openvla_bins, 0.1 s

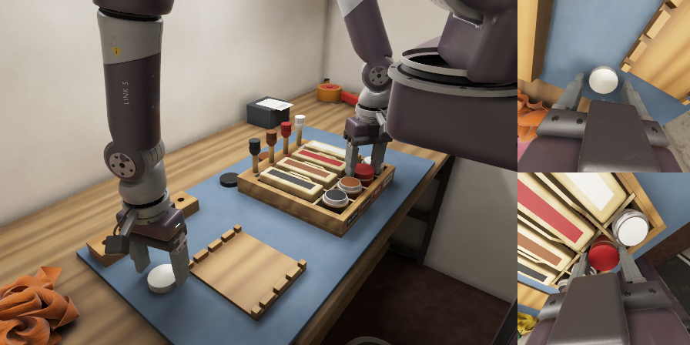R 242 -10 793, 1 86 50, 97 -13 21, 54. L -167 166 587, 2 86 50, 93 17 -32, 71. Base. Camera 1276, -2 -87 -50

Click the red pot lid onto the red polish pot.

128 128 128 128 128 128 187 128 131 130 128 127 128 192 128 128 128
